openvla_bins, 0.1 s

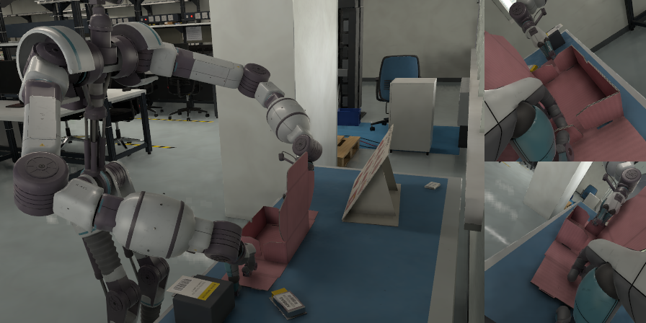R 4 344 1268, 11 91 40, 37 -41 83, 30, tips 24 23 134, 25 93 136, 8 55 93. L 181 198 1565, 6 95 30, 38 -30 87, 0, tips 24 -46 132, 28 -65 134, 9 -56 79. Base. Camera 714, -6 -95 -30

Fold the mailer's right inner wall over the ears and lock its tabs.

128 128 128 128 128 128 64 128 128 128 128 128 128 128 128 128 128 128 128 128 128 128 0 128 128 128 128 128 128 128 128 128 128 128 128
